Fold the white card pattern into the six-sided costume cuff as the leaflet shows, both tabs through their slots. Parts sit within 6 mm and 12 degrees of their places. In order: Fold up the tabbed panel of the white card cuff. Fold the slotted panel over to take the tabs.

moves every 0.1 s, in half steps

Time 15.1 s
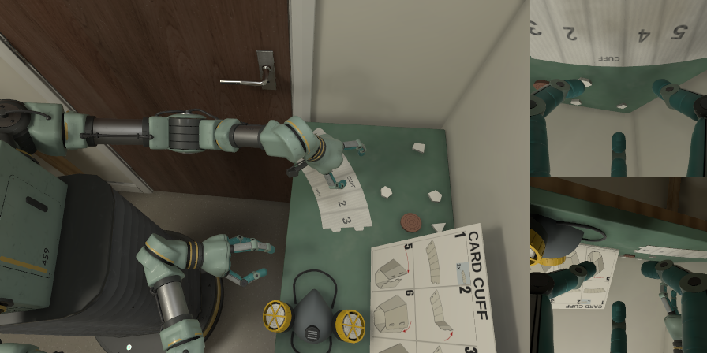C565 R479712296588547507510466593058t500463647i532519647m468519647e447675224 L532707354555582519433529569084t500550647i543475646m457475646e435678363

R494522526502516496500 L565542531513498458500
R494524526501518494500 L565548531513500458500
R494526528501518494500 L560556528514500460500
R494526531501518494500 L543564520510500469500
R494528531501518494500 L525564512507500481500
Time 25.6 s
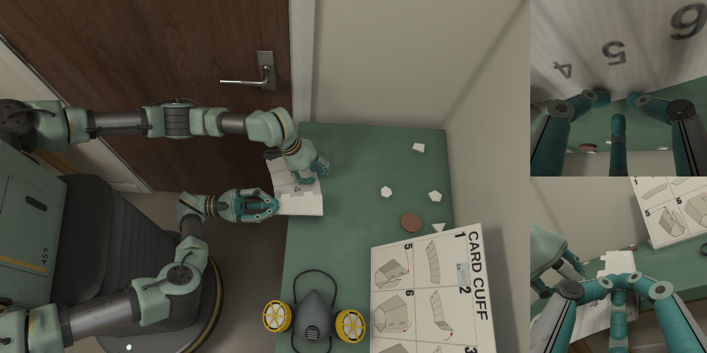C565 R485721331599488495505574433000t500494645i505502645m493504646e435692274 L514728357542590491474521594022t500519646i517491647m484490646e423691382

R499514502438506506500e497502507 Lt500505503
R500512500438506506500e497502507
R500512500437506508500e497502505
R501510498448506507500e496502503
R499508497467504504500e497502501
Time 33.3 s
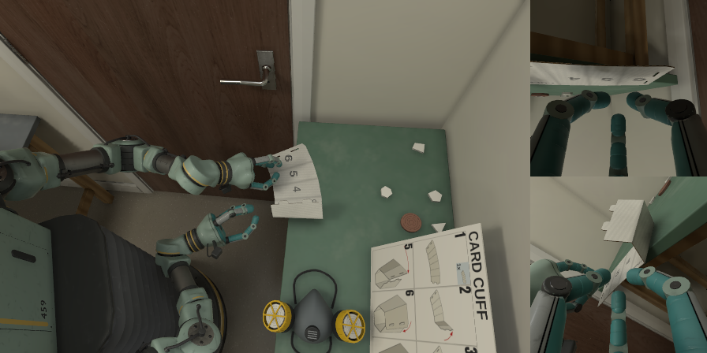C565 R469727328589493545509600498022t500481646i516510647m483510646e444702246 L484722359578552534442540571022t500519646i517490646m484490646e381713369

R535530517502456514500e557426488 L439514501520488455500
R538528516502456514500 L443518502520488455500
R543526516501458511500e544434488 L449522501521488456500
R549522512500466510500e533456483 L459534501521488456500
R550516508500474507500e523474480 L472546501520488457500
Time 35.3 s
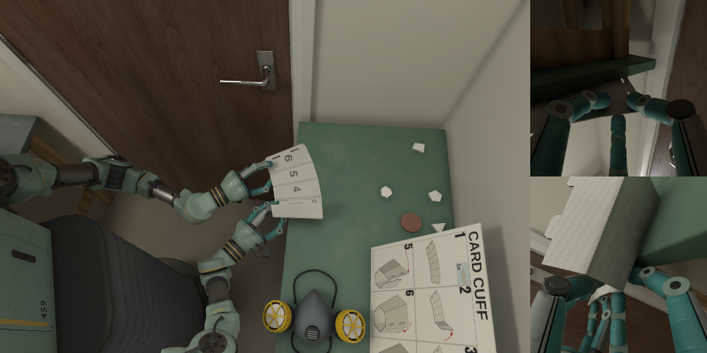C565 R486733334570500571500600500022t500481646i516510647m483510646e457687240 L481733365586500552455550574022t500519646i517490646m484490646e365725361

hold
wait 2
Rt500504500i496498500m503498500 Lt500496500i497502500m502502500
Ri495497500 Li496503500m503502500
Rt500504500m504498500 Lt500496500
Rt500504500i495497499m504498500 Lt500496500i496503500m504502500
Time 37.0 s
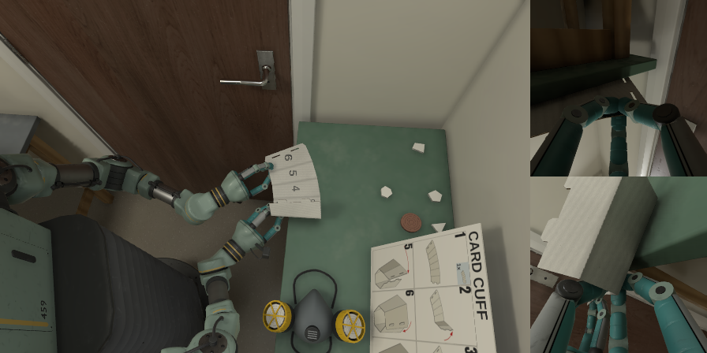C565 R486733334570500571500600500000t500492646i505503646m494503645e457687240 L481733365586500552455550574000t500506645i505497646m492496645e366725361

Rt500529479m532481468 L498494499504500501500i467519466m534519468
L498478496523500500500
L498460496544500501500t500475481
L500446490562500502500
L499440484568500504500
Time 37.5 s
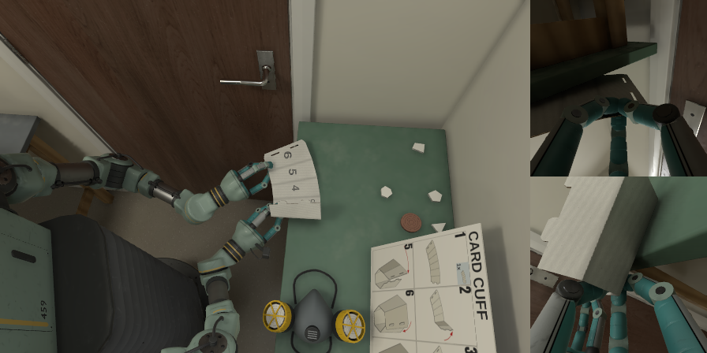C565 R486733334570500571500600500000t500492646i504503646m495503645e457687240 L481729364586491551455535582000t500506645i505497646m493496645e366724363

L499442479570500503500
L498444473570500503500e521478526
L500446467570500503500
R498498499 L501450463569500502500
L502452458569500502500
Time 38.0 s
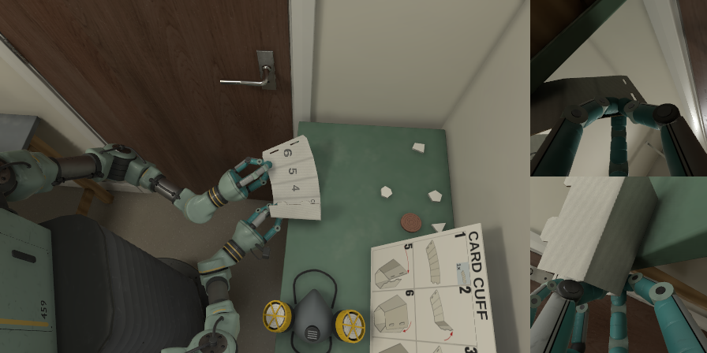C565 R487733334570500571500600500000t500492645i504504646m495503645e457687240 L481718360586473543454494589000t500506645i505497646m493496645e370720368

L501458456569500502500
L502466458568500504500
L500474464564498506500
L500482470561496506500
L500486470561494506500e520474520
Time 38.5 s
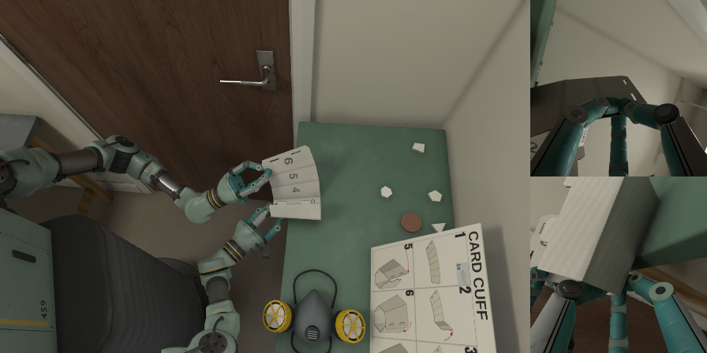C565 R487733334570500571500600500000t500492645i504504646m495503645e457687240 L481711352587459527455453576000t500506645i505497646m493496645e372716372

L500488470561494506500
Rm532481468 L501490468561494506500
L501494468558494507500
L501496468558494507500
L503500470560496508500
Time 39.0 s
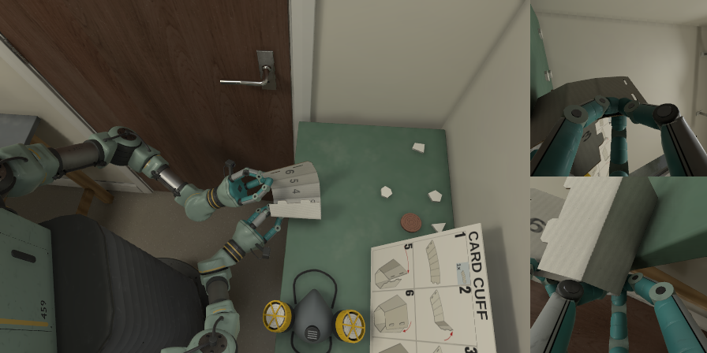C565 R487734334570500571500600500000t500493645i504504646m495504645e457687240 L482709345589455511455422544000t500506645i505498645m493496645e375711376

L503502470561496506500
L504502475561494506500
L502502481561490506500m533519469
L501500488561488506500e514470521
L500500490560488503500
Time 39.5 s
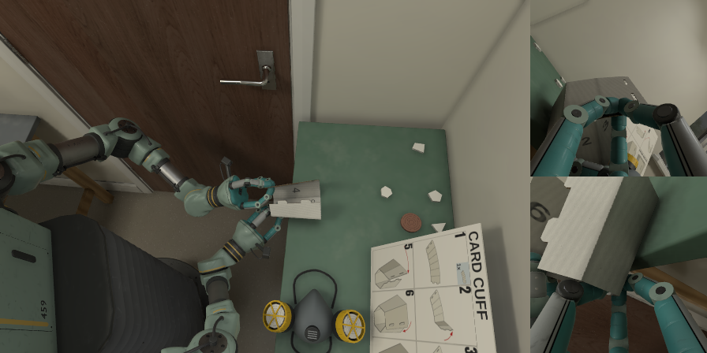C565 R487733334570500571500600500000t500493645i504504646m495504645e457687240 L483710340591458497458409504000t500506645i505497646m493496645e377706380

L500500490560488503500
L500500490560488503500
L500500493559488505500
L500500493561488506500
L500502493562488505500i468519467
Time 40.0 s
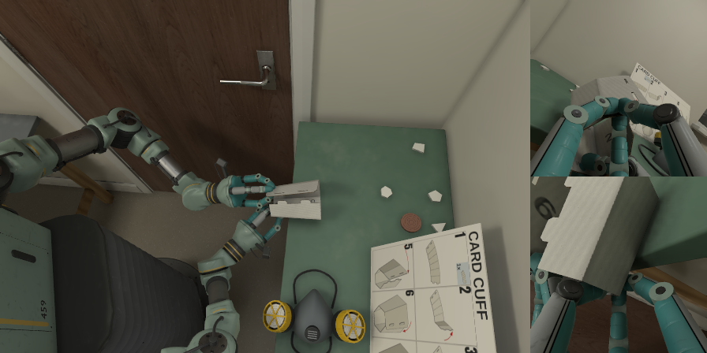C565 R487733334570500571500600500000t500492645i504504646m495504645e457687240 L483711338593465488463415463000t500506645i504497645m492496645e379700384

L500504493562488505500e514468518
L502504494560488503500
L502504494558490504500
L501500496540492503500
L501500496523496503500
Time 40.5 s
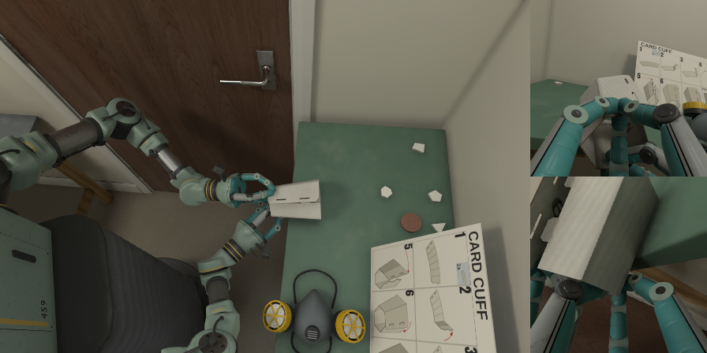C565 R487733334570500571500600500000t500492645i504504646m495504645e457687240 L483713337595474482469436430000t500506645i504497645m492496645e380695388

hold
hold
hold
L499494502511496499500
L499492504521494499500
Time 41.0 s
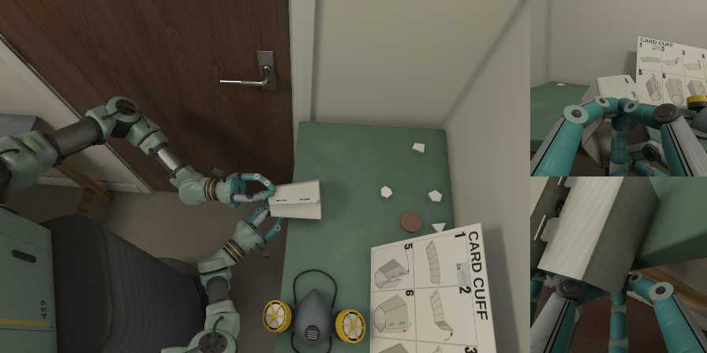C565 R487733334570500571500600500000t500492645i504504646m495503645e457687240 L483713337595475482471440425000t500506644i504497645m492496645e380694388

hold
L500494500513496500500
hold
hold
hold
hold
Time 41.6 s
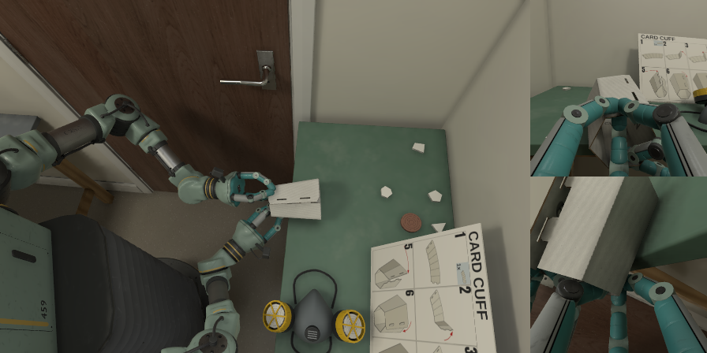C565 R487733334570500571500600500000t500492646i504503646m495503645e457687240 L483712338596476483472446420000t500506644i504497645m492496645e380693389

hold
L501496496503500500500
L500498493510500500500
L500500493514498501500
L500500493514498501500
hold
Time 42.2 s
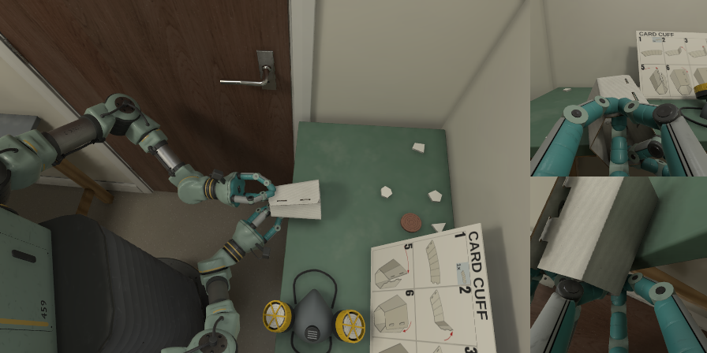C565 R487733334570500571500600500000t500492646i504503646m495503645e457687240 L483713337596478482473451417000t500506644i504497645m492496645e381692389

hold
hold
hold
L501498496513498500500
L500500493524498501500
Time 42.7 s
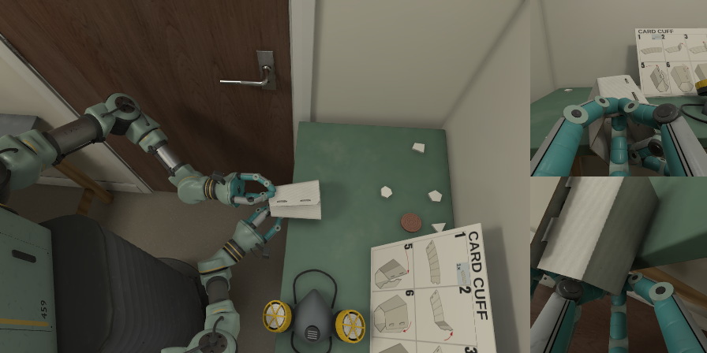C565 R487733334570500571500600500000t500492646i504503646m495503645e457687240 L484713337596478482473453416000t500506644i504497645m492496645e381692389

L500500493524498501500
hold
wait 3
Rt500515491i481488485m518489486
Rt500499500i499500500m501500500
Rt500499500i501501500m499501500
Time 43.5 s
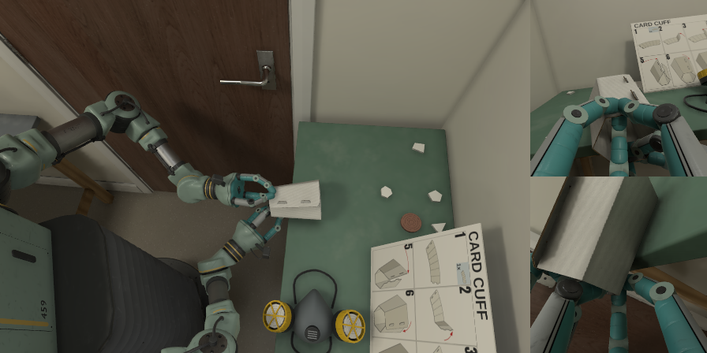C565 R487734334570500571500600500000t500490646i505504647m494504646e457687240 L484713336596481480474462411000t500506644i504497645m492496645e381691390

Rt500498500i502501500m498501500
Rt500498499i503501499m497501499
Rt500492500i508504500m494503500
Rt500490500i510505500m493504501
Rt500494500m493504501
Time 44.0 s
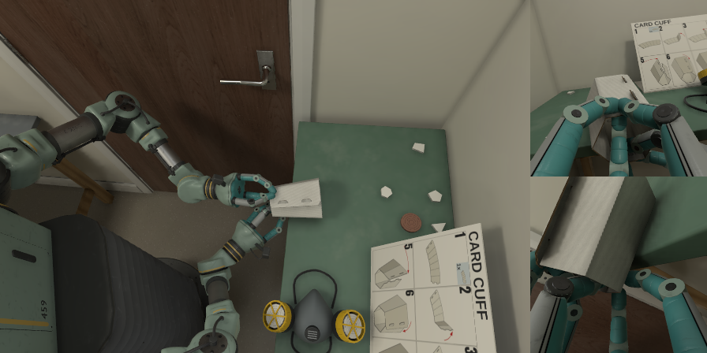C565 R486734334570500571500600500014t500483646i512508646m488507646e457687240 L484713337596481480474462411000t500506644i504497645m492496645e381691390

Rt500498500i505502500
hold
R495496494
R490498487
R480498477
R470498470
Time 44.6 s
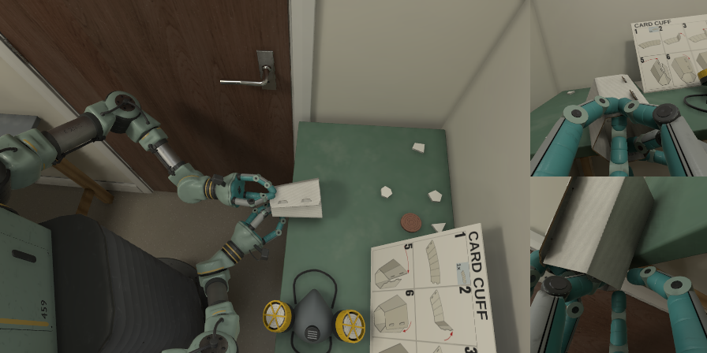C565 R485734332570500571500600500022t500481646i517510646m484510646e457687239 L484713337596481480474462411000t500506644i504497645m492496645e381691390

R460494460 L504498495
R454488448 L514496495
R451478440 L525496494
R451468432e512496441 L536496492497498500500
R451460430e513490440 L543496493
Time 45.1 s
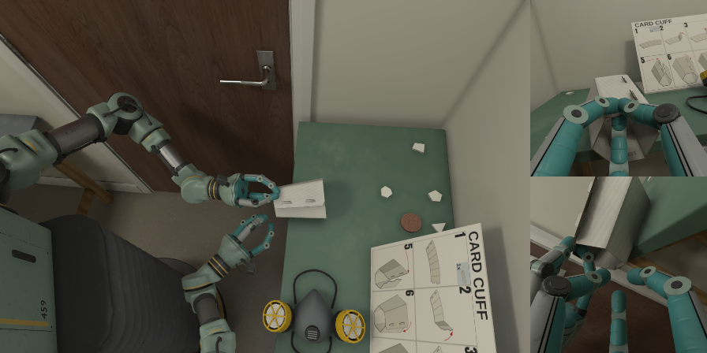C565 R477731322570500571500600500022t500481646i517510646m484510646e458689229 L487713336596481480474461411000t500506644i504497645m492496645e384691388

R452454428 L546498492
R461460440 L543498493498500499500
R475472461 L538498494
L526498495497500500500
L516498499
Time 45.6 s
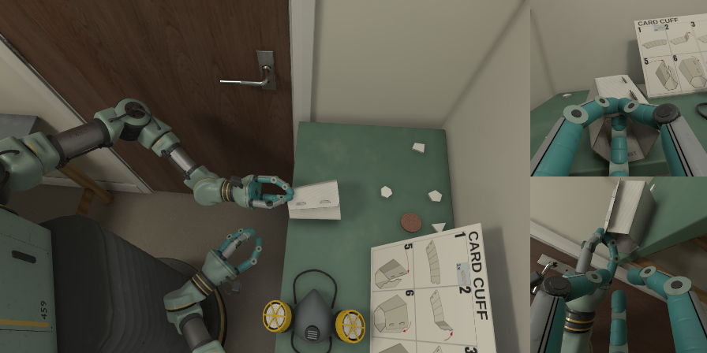C565 R470725311570500571500600500022t500481646i517510646m484510646e460687219 L496714335596480481474460412000t500506644i504497645m492496645e390692384

hold
L500496500
hold
hold
Lm533518469
Lt500484488i477514479m524513480
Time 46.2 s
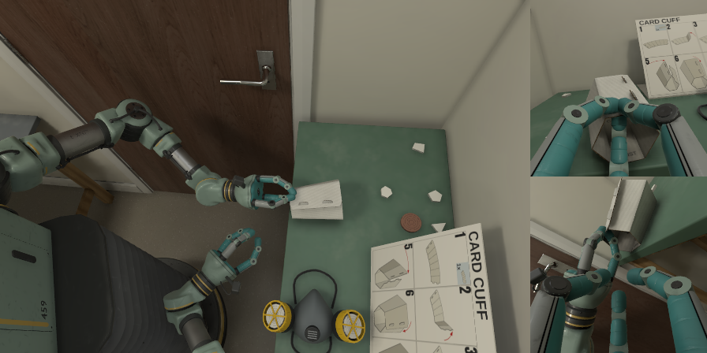C565 R470725311570500571500600500022t500481646i517510646m484510646e460688219 L497714335596481481475459412000t500506644i504497645m493496645e390692383

Lt500502498i497502495m505502495
Lt500515502i512493501m490494501
Lt500515503i514491502m488492502
Lt500514503m487491503
Lt500506501m493495502
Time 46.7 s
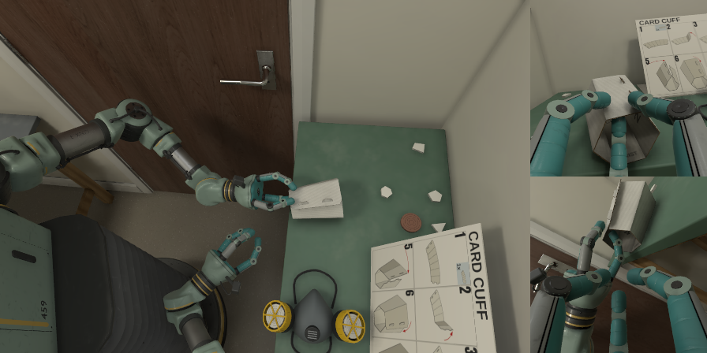C565 R470725312570500571500600500022t500481646i517510646m484510646e460688219 L497713335596481481475459412024t500521647i516491646m482490646e390692383

Lt500501500m498499500
L497498498m501501500
L488498499
L476498502
L458496506e478494519
L441494508
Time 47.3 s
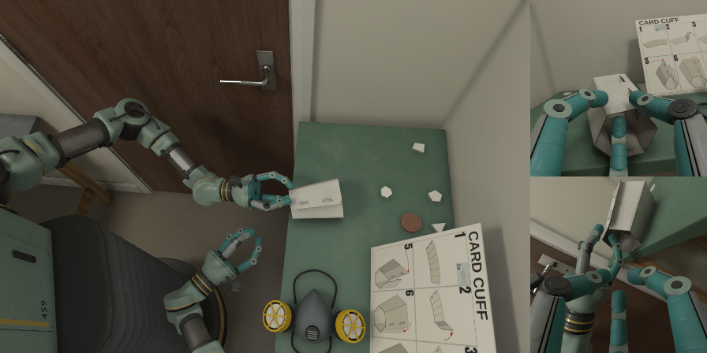C565 R470725312570500571500600500022t500481646i517510646m484510646e460688219 L495714335596481482475459412028t500522647i519489647m481489647e388692385

L426484509
L414476507
L405464506
L406460504
L432468501
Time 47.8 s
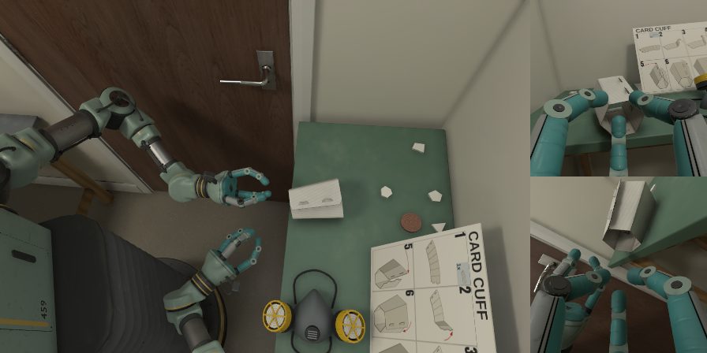C565 R470725312570500571500600500022t500481646i517510646m484510646e460688219 L477709337596481482475459412028t500522647i519489647m481489647e376689393

L463480499
hold
hold
hold
hold
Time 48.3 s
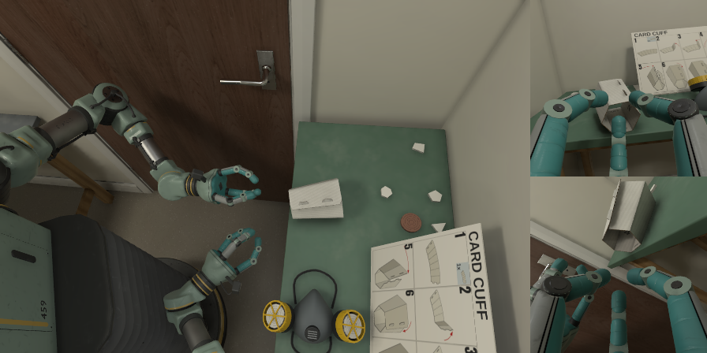C565 R470725312570500571500600500022t500481646i517510646m484510646e460688219 L472707337596481482475459412028t500522647i519489647m481489647e373688395

hold
hold
hold
hold
hold
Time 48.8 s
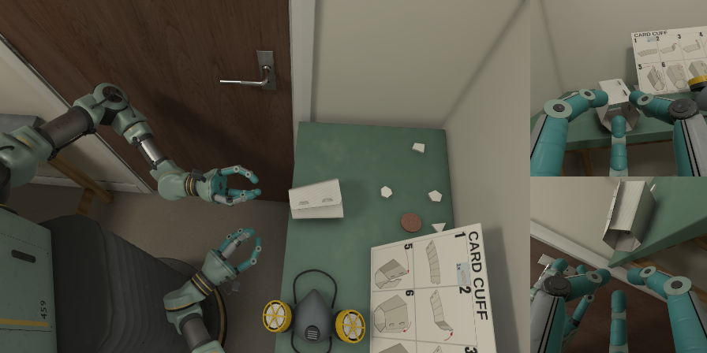C565 R470725312570500571500600500022t500481646i517510646m484510646e460688219 L472707337596481481475459412028t500522647i519489647m481489647e373688395

hold
hold
hold
hold
hold
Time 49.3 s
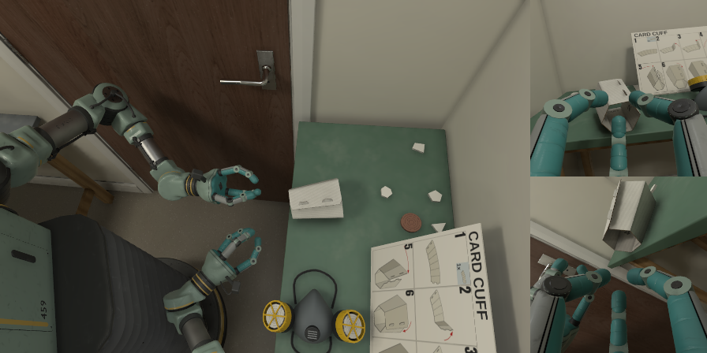C565 R470725312570500571500600500022t500481646i517510646m484510646e460688219 L472707337596481481475459412028t500522647i519489647m481489647e373688395

done
